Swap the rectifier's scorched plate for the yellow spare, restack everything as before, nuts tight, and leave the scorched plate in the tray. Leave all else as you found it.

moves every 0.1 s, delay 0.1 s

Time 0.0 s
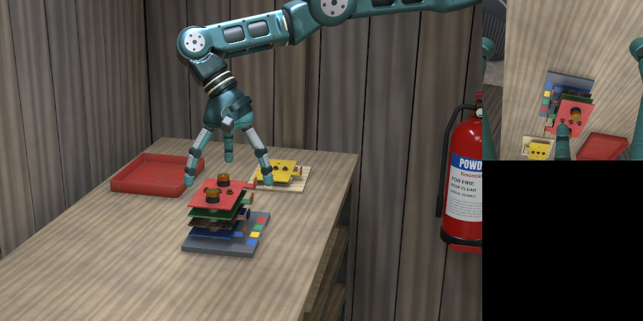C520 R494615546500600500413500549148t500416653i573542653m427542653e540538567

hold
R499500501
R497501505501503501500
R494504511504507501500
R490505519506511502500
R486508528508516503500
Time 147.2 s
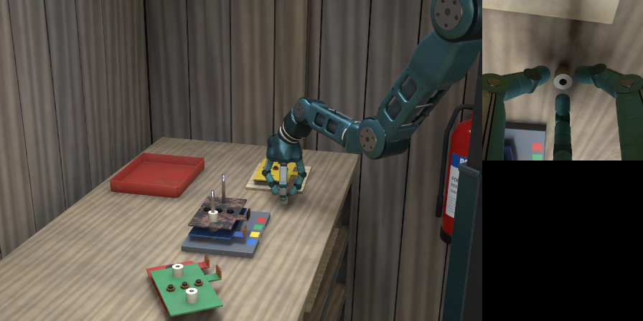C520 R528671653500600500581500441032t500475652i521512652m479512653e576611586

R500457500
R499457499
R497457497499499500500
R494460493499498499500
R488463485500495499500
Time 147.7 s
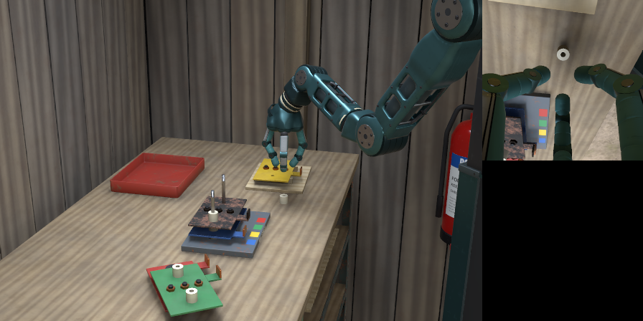C520 R527649652500600500581500441032t500475652i521512652m479512653e574610587

R482469475500493500500
R474480466500491500500
R469490460499489500500
R467497457499488500500
R467499456500487500500
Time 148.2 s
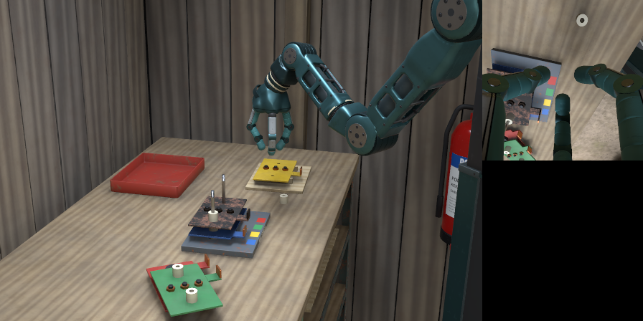C520 R517635639500600500588500453032t500475652i521512652m479512653e568609585

R468501456500487500500
R467500456499488500500
R467500457499488500500
R467500457500488500500
R467500458500488500500
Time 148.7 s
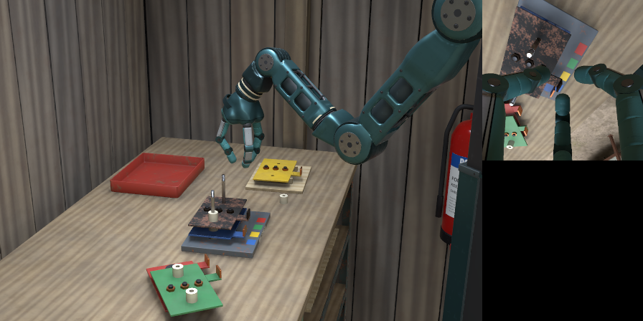C520 R499635615500600500597500474032t500475652i521512652m479512653e561610575

R469500460499488501500
R475505467499490501500
R482510476500493500500
R490514487
R496515495
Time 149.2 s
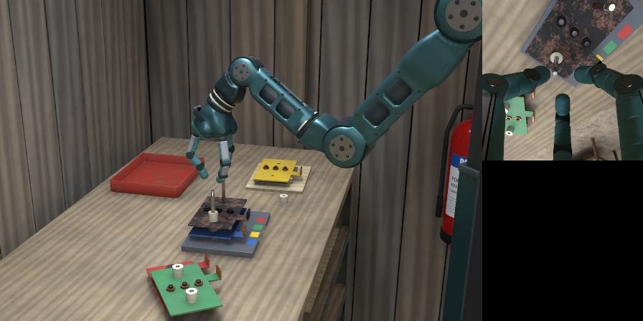C520 R484637597501600500600499493032t500475652i521512652m479512653e554609568

R500511499
hold
hold
R500500500
R500502500
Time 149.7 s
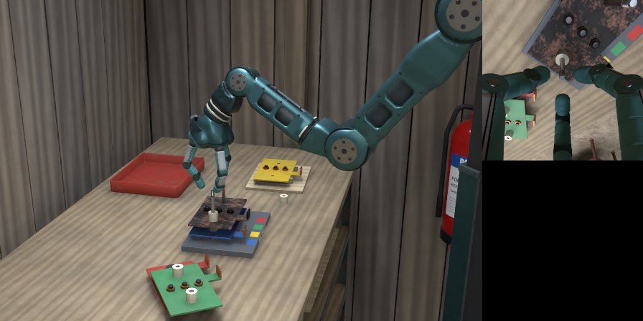C520 R484641595500600500600500493032t500475652i521512652m479512653e555610567

R500509500500499500500
R500516500
R500523500
R500527500
R501527500
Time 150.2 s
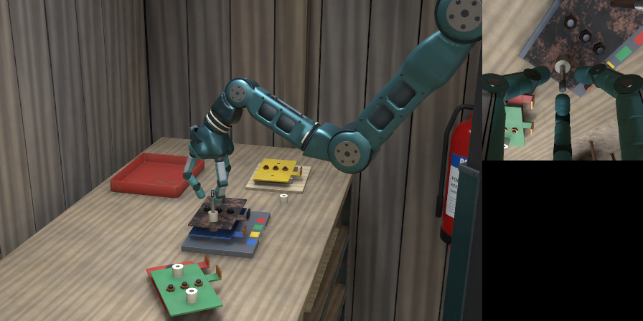C520 R483649595501600500600499494032t500475652i521512652m479512653e557611566

R500524500
R500519500
R500513500
R500507500
hold
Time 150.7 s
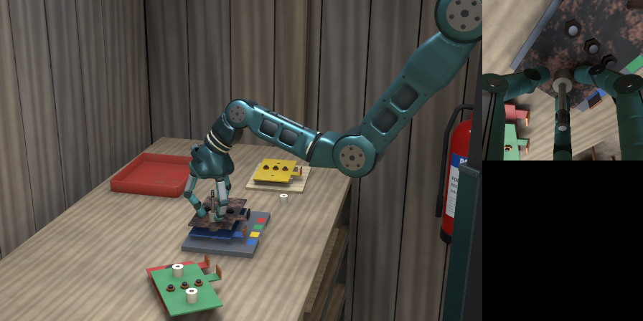C520 R483659595501600500600499494032t500475652i521512652m479512653e559612565

hold
Rt500503500i498499500m503499500
Rt500508500i493496500m507496500
Rt500502499i498499499m502499499
Rt500505498i494496497m506496497
Rt500504500i497498500m504498500
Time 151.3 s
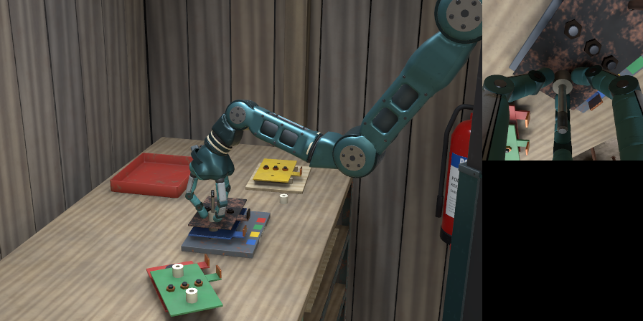C520 R483659595500600500600500494022t500481652i517510652m483510652e559613565

Rt500503501i498499501m502499501
Rt500498500i501500500m499500500
Rt500501498i496498497m504498497
Rt500504497i494496496m507496496
Rm506497497
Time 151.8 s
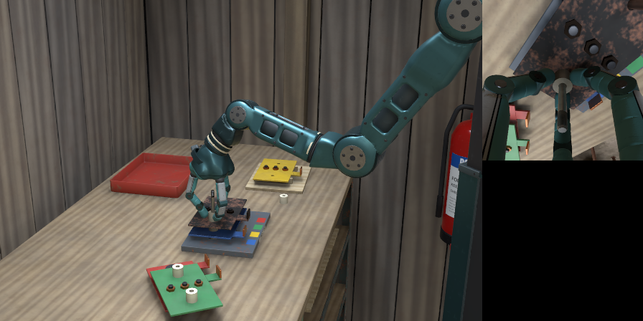C520 R483659595500600500600500494019t500481652i515509651m485509652e559613565

hold
Rt500504499
hold
R500498500m506497498
R500491500
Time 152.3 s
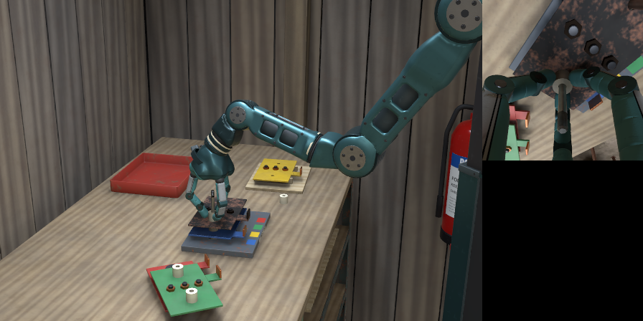C520 R483659595500600500600500494017t500482651i515508651m486508651e559613565

R500483500m506497497
R500476500
R501472500
R500470500
R500471500
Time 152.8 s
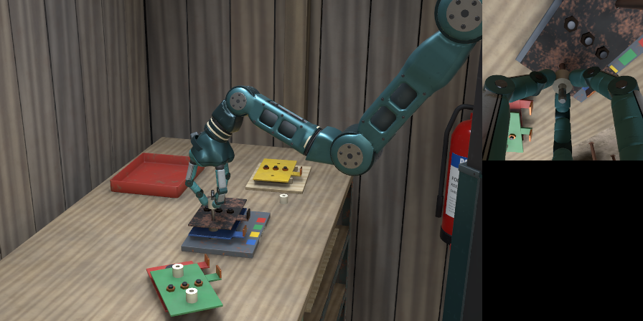C520 R484650595500600500600500494017t500482651i515508651m486508651e558611566

R500471499
R502473497
R506480489499498500500
R511488479499496500500
R518496467500493500500
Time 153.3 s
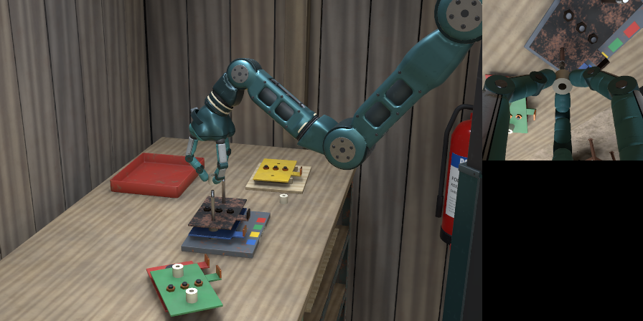C520 R484636594500600500600500495017t500482651i515508651m486508651e555609567

R522499458500491500500
R525501454500490499500
R525503453500490499500
R523511457500491499500
R519519464499493500500
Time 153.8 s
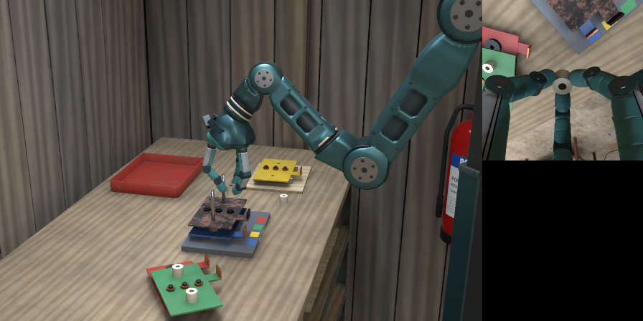C520 R496635572500600501599500511017t500482651i515508651m486508651e564617557

R514527474499495500500
R509533483499496500500
R505536491
R502538496
R501538499500500500500
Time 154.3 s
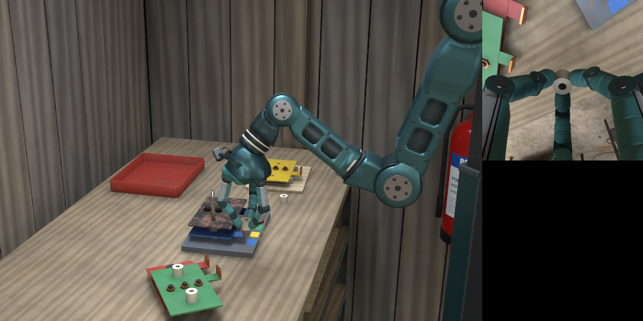C520 R502650560500600500598500520017t500482651i515508651m486508651e577622550

R500536500
R500529500
R500521500
R500511500
hold
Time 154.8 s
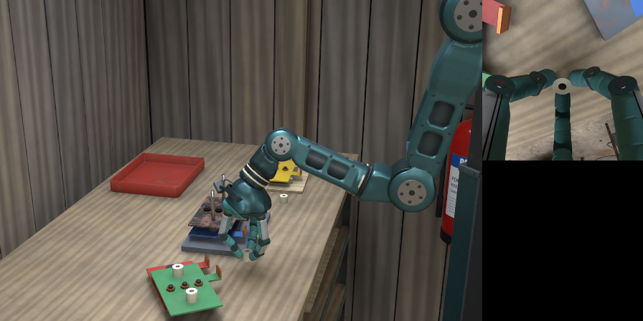C520 R503666559500600500598500520017t500482651i515508651m486508651e582624548

hold
hold
R501502499500500502500
R501505499500500503500t500504498m506498498
R501510499
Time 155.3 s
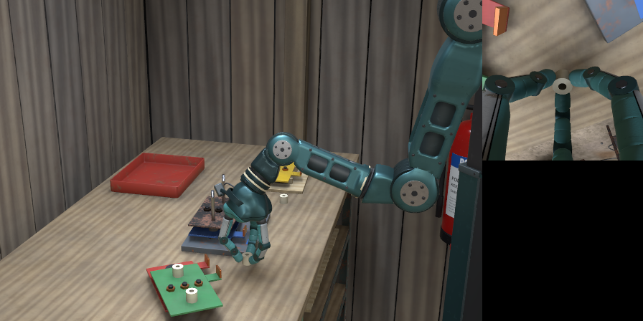C520 R503668559498600500598502520017t500483651i515508651m486508651e584624548

R501513500500500501500
R500513500
R500510501t500503499i496498499m505498498
R500506500t500501499i499499499m502499499
Rt500499500i501500500m499500500
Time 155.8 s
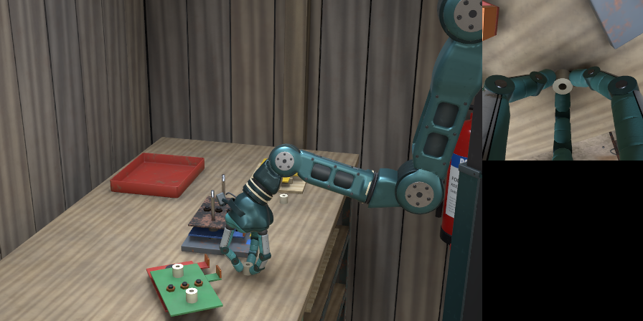C520 R503674559497600500598503520018t500483651i515509651m486508651e586624548

Rt500499500m499501500
Rt500498500i502501500m498501500
Rt500497500i502501500m498501500
Rt500497500i503502500m497502500
Rt500497500m496502500
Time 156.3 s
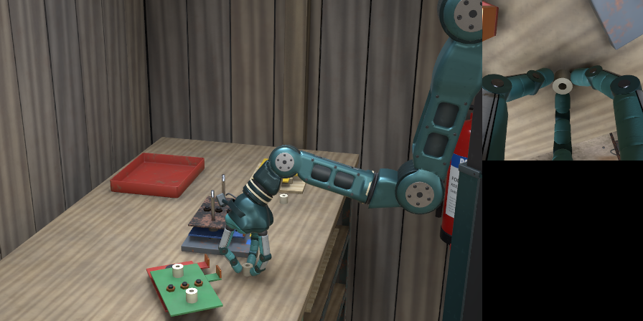C520 R503674559497600500598503520023t500479651i517510651m483510652e586625548

Rt500497501i503502501m496502501
hold
Ri502501501
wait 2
R500491500t500494500i505503500m495503500
R500480500t500489500i510506500m490506500
